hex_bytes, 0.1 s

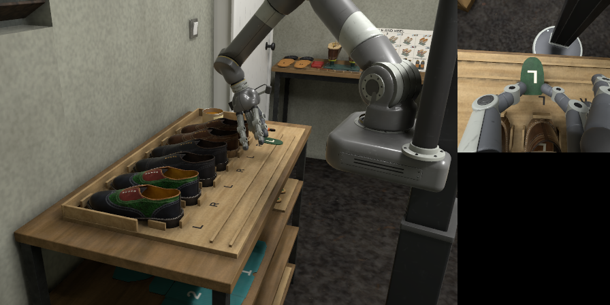R 129 542 1473, 45 88 -15, -32 0 -95, 28, tips 0 -27 176, 30 113 166, 0 25 178, -30 113 166. Base. Camera 641, 1 39 92, 100 -2 0

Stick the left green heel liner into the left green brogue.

7F195973F81379180CEA3800800800800800800800800800800800800800800800
